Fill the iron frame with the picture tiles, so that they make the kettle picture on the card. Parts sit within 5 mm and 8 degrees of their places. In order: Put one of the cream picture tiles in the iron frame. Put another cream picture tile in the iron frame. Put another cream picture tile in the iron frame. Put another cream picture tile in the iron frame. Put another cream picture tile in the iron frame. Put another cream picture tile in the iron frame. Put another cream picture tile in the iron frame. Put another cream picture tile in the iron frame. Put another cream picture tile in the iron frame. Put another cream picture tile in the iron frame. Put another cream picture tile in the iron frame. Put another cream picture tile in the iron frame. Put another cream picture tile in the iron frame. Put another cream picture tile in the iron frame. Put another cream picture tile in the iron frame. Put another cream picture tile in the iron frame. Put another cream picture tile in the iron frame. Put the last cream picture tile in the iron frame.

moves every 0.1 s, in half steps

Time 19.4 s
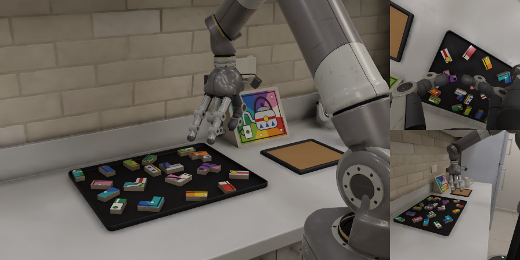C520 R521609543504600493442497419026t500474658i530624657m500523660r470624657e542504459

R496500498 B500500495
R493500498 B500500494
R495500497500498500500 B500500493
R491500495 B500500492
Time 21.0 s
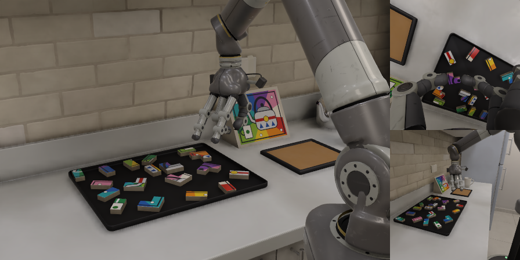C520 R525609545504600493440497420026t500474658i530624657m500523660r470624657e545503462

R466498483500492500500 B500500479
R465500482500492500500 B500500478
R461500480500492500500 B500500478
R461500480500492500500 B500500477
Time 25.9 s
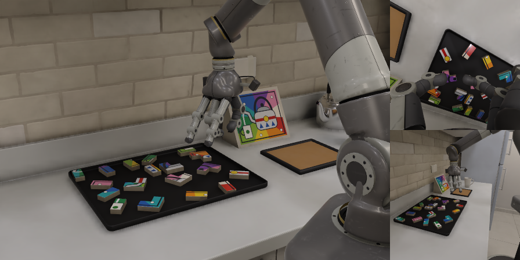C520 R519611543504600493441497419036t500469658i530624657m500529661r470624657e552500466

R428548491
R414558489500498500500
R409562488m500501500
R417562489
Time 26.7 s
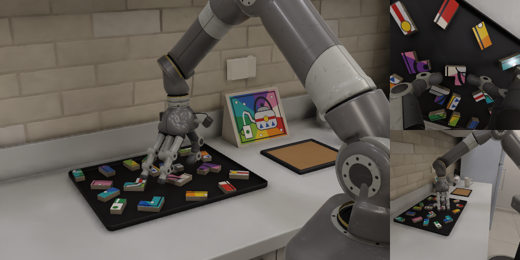C520 R490634540505600493442497419052t500461661i530624657m500536663r470624657e535514476

R494508499
hold
R500500500
hold
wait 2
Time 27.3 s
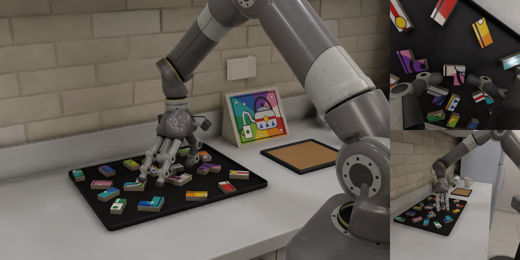C520 R489636540504600493442497419052t500461661i530624657m500536663r470624657e534514476

R498506501
R497512502
R496518501
R497518500
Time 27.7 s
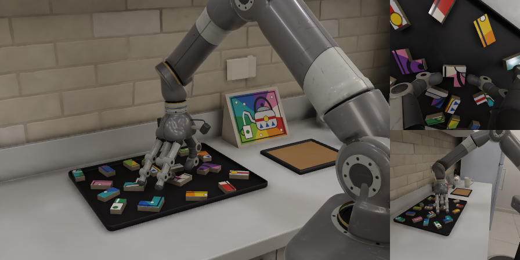C520 R488639540504600493442496419052t500461661i530624657m500536663r470624657e533516477

R500514500
R501512502
R500508500
R500504500
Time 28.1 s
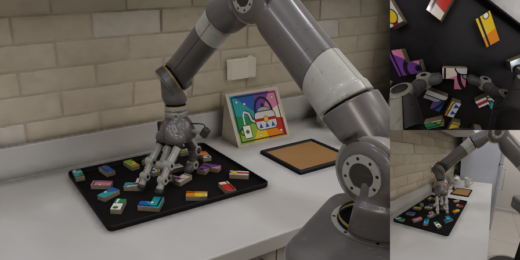C520 R488641540504600493442496419052t500461661i530624657m500536663r470624657e533517478

R502502499
hold
R500500500
hold
Rt500505497m500496497
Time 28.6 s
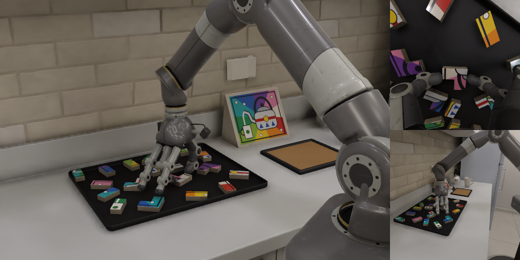C520 R488641540504600493442496419052t500461661i530624657m500536663r470624657e533517478

Rt500506497m500495497
hold
Rt500501500m500497499
Rt500499501i500499502m500496498r500499502
Ri500496503m500495498r500496503
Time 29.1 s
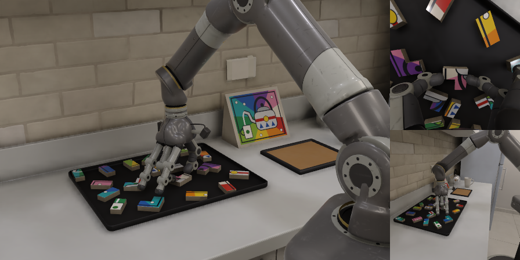C520 R488641540504600493442497419045t500464658i530624657m500533661r470624657e533517478

Ri500494505r500494505
R500500500t500501500i500492506r500492506
R500498500i500494505r500494505
Rt500502499i500494505r500494505
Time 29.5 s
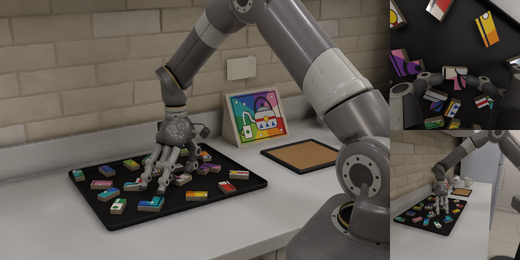C520 R488641540504600493442497419046t500463659i530617663m500532660r470617663e533517478

R500498500i500494504m500497499r500494504
R500496500i500493505r500493505
R500494500
R500490500
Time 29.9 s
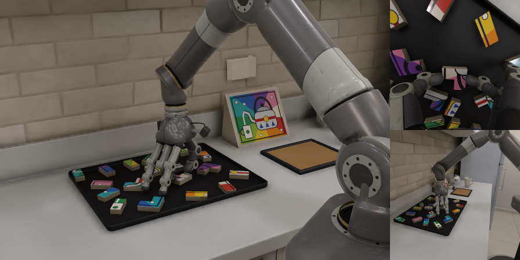C520 R488640540504600493442497419045t500463659i530610668m500532660r470610668e533516478

R503482500
R509472505
R522468511500502500500
R539470520500504500500
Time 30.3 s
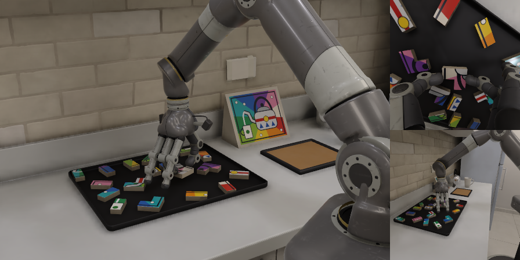C520 R490635541504600493441497419045t500463659i530609669m500532660r470609669e535514476

R556476529500506500500
R576484541500510500500
R593490549500512500500
R604496553500512500500
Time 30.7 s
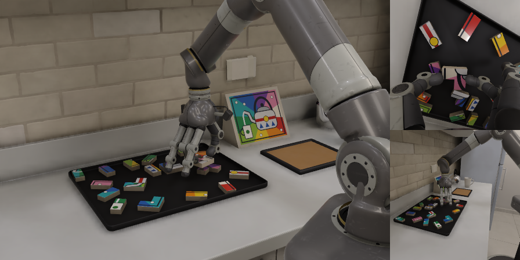C520 R507631550503600493436497423045t500463659i530609669m500532660r470609669e543512479

R608500555500512500500e536504523
R609500556500512500500e534508527
R610500558500512500500
R610500558500512500500
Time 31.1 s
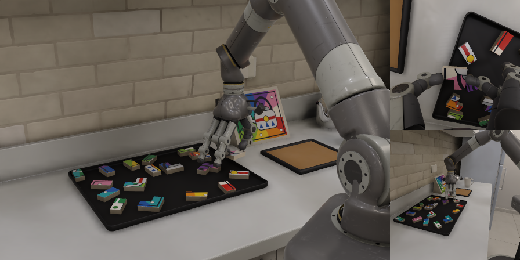C520 R531631562502600493429496429045t500463659i530609669m500532660r470609669e551513484

R610500558500512500500
R607498558502514499500
R609500556502514499500
R609500556502512499500
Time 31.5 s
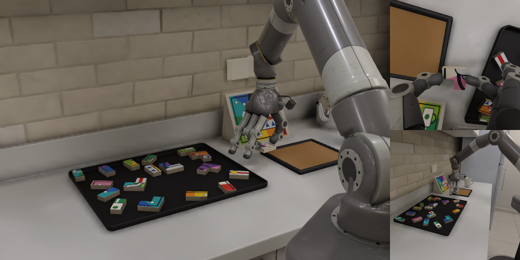C520 R555631575502600492423496437045t500463659i530609669m500532660r470609669e561518492

R610500558500512500500
R610502558500512500500
R608504555502512499500
R600504551502512499500
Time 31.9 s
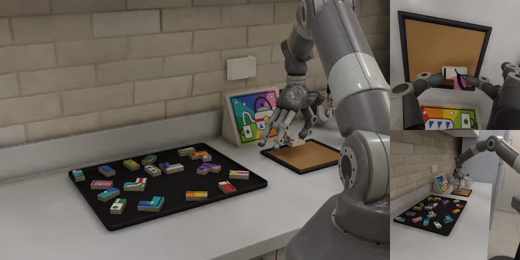C520 R579631587501600492417496444045t500463659i530609669m500532660r470609669e572528501

R587506545502510499500
R573508537502508499500
R555508528502506499500
R535506518500504500500
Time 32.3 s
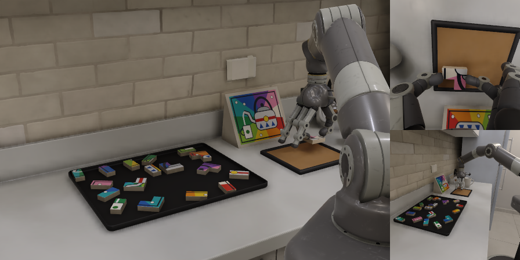C520 R596633596501600492414497450045t500463659i530609669m500532660r470609669e580538507

R520506512
R511504507
R505500503
R503500500502502499500
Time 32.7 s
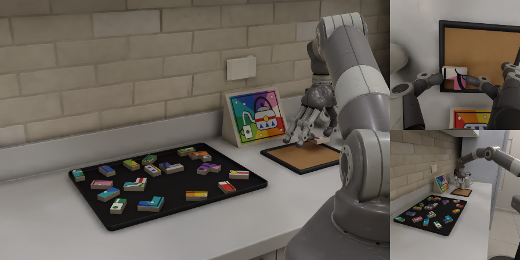C520 R599634598501600492413496450045t500463659i530609669m500532660r470609669e582542509

hold
hold
hold
hold
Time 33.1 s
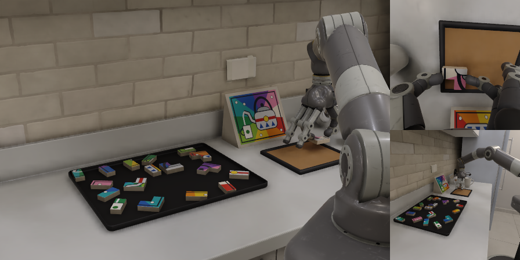C520 R599634598501600492413497451045t500463659i530609669m500532660r470609669e582542509

R499504498500498497500
R498512497503498495500
R498516497
R499516498500500497500
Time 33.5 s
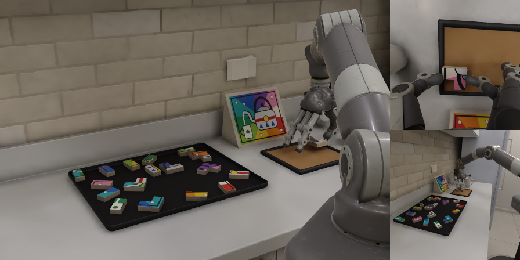C520 R599637597504600493413500451045t500463659i530609669m500532660r470609669e581540508

R500516500
R497514500
R499508498
R500504500
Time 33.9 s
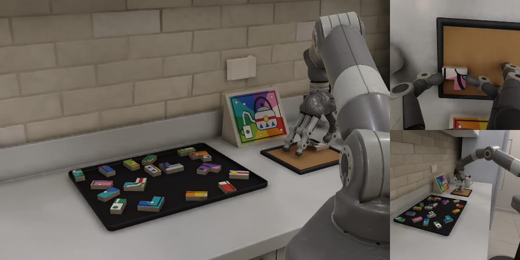C520 R599639597504600493413500451045t500463659i530609669m500532660r470609669e580542509

R500502500
hold
hold
hold
Rm500498500
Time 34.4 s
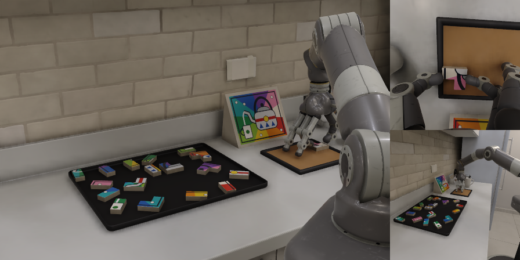C520 R599640597504600493413500451045t500463659i530609669m500532660r470609669e581542509

Rt500501500m500499500
Rt500499501m500501500
Rt500497504m500502500
Rt500498503
Rt500499501i500507495m500504503r500507495
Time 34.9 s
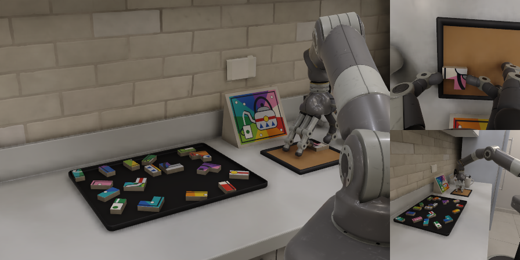C520 R599640597504600493413500451049t500461662i530609669m500533660r470609669e581542509

Ri500511492m500503502r500511492
Ri500513491m500502502r500513491
Rt500500499i500510492r500510492
Ri500506495r500506495
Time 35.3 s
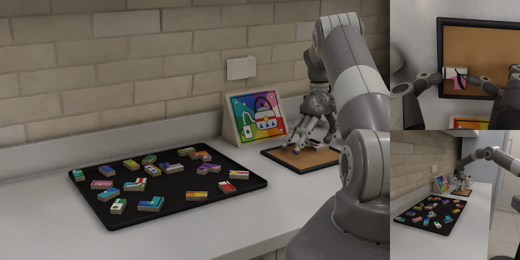C520 R599640597504600493413500451051t500462661i530620661m500536663r470620661e581542509

R500498500
R500490500i500502498r500502498
R499482498
R489478496500498500500
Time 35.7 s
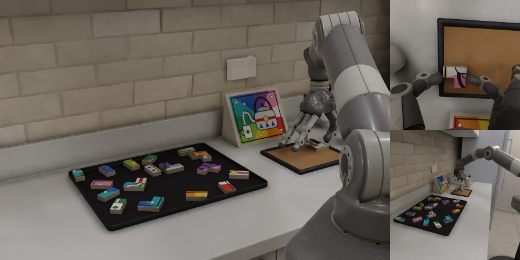C520 R599638597504600493413500451052t500462661i530624657m500536663r470624657e580541508

R477476490500496500500e481476489
R456476484501492502500e471464482
R438482473501490502500
R414488463500486500500
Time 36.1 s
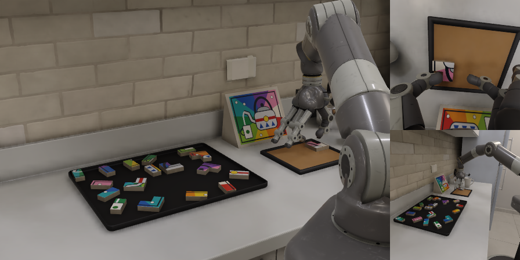C520 R590633594504600494416500446052t500462661i530624657m500536663r470624657e575533504

R397492457500482500500
R384496454500480500500
R380498452501480502500
R379500451501480502500
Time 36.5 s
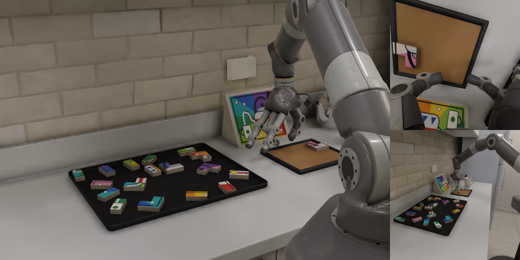C520 R565632584504600496425500434052t500462661i530624657m500536663r470624657e564523496

R379498451500478500500
R379498451498478501500
R379500451500480503500
R379500451501480502500
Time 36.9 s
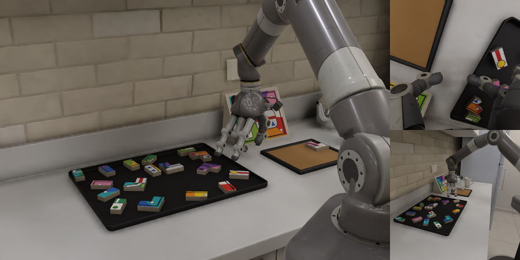C520 R538632573504600497437500423052t500462661i530624657m500536663r470624657e554517489

R379498451501480502500
R378500449500478503500
R380500452500478503500
R380500452500480503500e450504479
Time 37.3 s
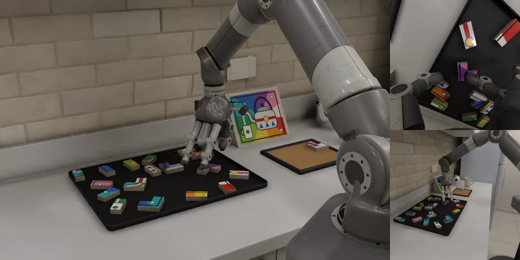C520 R511632562503600498450500413052t500462661i530624657m500536663r470624657e545516484

R379500451501480502500
R378500449501478502500
R379500451500478503500
R380500452500480503500
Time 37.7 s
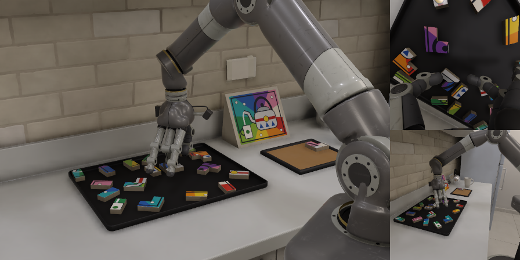C520 R484632551502600499465500406052t500462661i530624657m500536663r470624657e533518480

R379500451501480502500
R379502448501478502500
R382504451500480503500
R391508456500482503500
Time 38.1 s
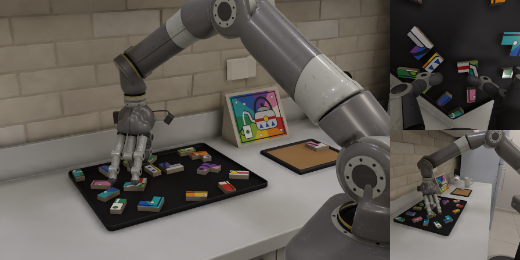C520 R460632541502600500478500402052t500462661i530624657m500536663r470624657e522525477

R403510462500482503500
R421510468501486502500
R440508476501490502500
R461508483500492503500
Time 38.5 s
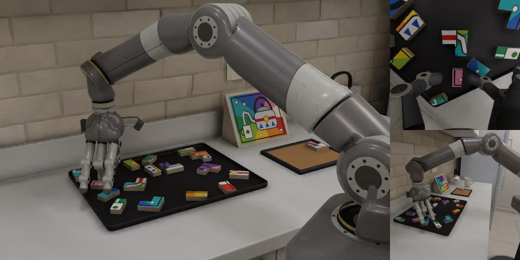C520 R439635533501600500491500400052t500462661i530624657m500536663r470624657e512534475

R477506490
R486504496
hold
R500502500500498500500
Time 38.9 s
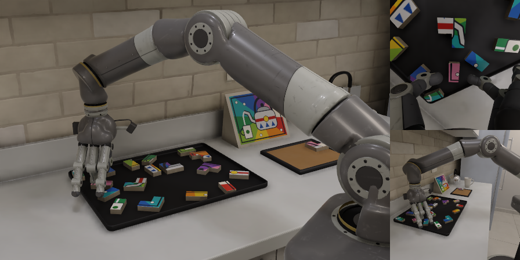C520 R435636531500600500493500400052t500462661i530624657m500536663r470624657e511536475

hold
R500500500
hold
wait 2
R497500502t500508497m500492497
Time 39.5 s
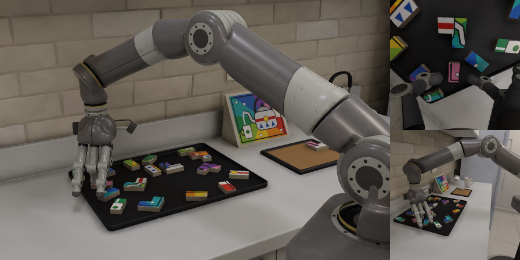C520 R435636531500600500493500400052t500462661i530624657m500536663r470624657e511536475

R494502502500502500500t500512497m500488497
R496512501
R497522500t500507499
R500522500t500504499m500499499
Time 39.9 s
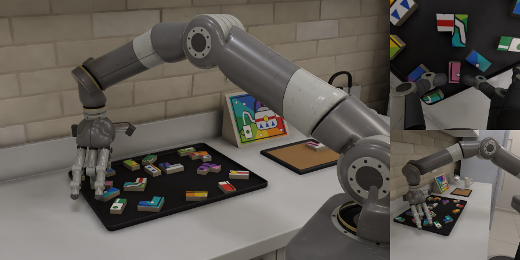C520 R434638532500600500493500400030t500472658i530624657m500525660r470624657e510538476

R500518500t500504500i500495504m500498499r500495504
R500512500t500499500i500500501m500499500r500500501
R500508500t500499499i500496504m500497499r500496504
Rt500500499i500495504m500496499r500495504
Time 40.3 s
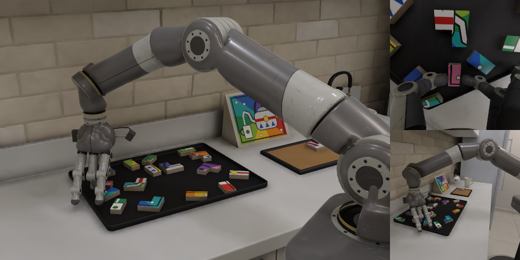C520 R434641532500600500493500400027t500474657i530623658m500524659r470623658e509540476

Rt500501500i500501499m500499500r500501499
Rt500502500i500498501m500498500r500498501
Rt500500501i500506495m500502501r500506495
Rt500503501i500504497m500497501r500504497
Rt500504501m500496501
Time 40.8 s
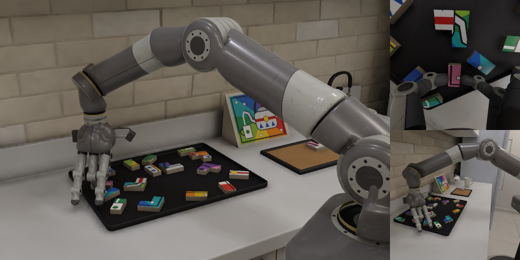C520 R434641532500600500493500400023t500475658i530625657m500521660r470625657e509540476

Rt500505500
Rt500505500m500495500
Rt500500499i500499501m500498499r500499501
Rt500501498i500496503m500496498r500496503
Ri500494505r500494505
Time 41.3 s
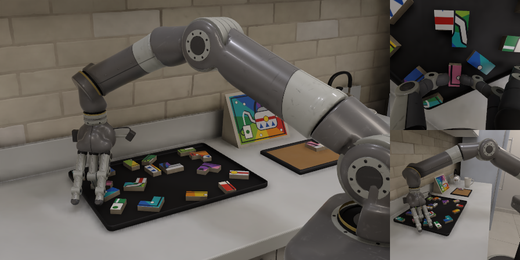C520 R434641531500600500493500400019t500477658i530624658m500519660r470624658e509540476

Rt500503499i500494505r500494505
R500498500t500503499i500492506r500492506
hold
R500496500i500494504r500494504
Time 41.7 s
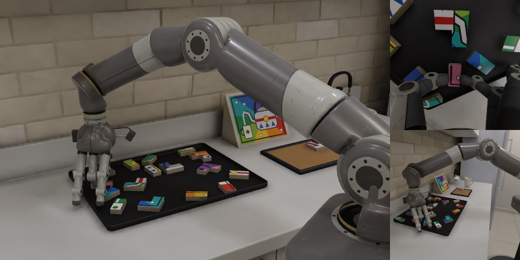C520 R434641531500600500493500400019t500477658i530615665m500519660r470615665e509540476

Ri500495504r500495504
R501494502
R501490502
R501482502i500499500r500499500
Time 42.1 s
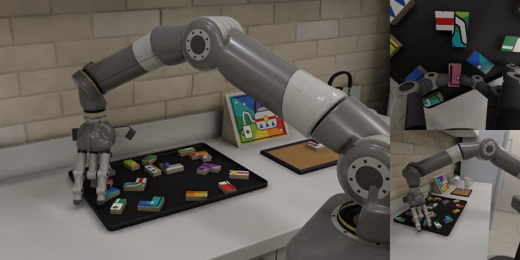C520 R434640532500600500493500400019t500477658i530611668m500519660r470611668e509539476

R511474504500502500500i500501499r500501499
R523470510500504500500
R543472519500506500500i500499500r500499500
R562478530500510500500
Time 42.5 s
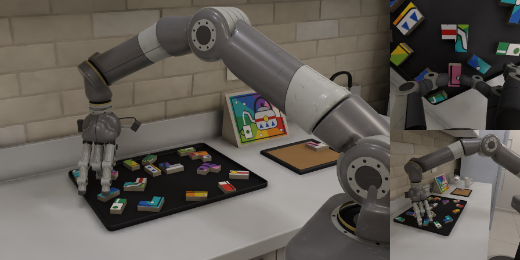C520 R440634534500600500490500401019t500477658i530611668m500519660r470611668e513534476

R584486541500516500500
R601492547500518500500e547456508
R615496551500520500500
R620496555499520498500
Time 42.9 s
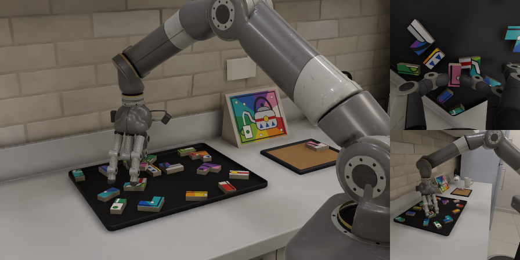C520 R461632544500600501477500403019t500477658i530609668m500519660r470609668e524524478

R622498556499520498500
R622500556500522500500
R622500554500522500500
R620498555499520498500
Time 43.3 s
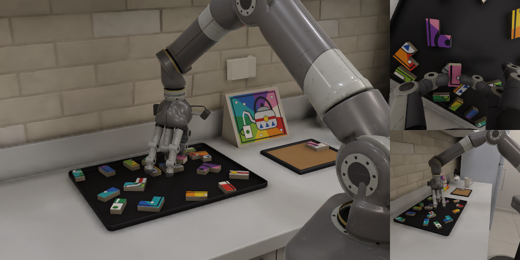C520 R488632556500600500461500408019t500477658i530609668m500519660r470609668e537518482

R620500558499520498500
R620500558500522500500
R622500556502522499500
R623498555502520499500
